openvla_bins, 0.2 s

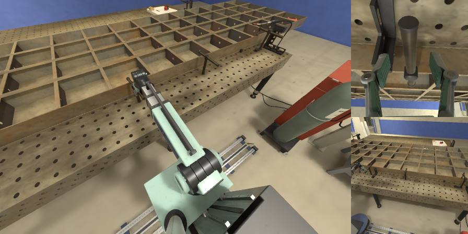R -263 -188 875, -26 18 95, -79 52 -31, 60. Base. Camera 823, 0 -58 -81

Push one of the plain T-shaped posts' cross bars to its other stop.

128 128 128 128 128 128 159 128 128 128
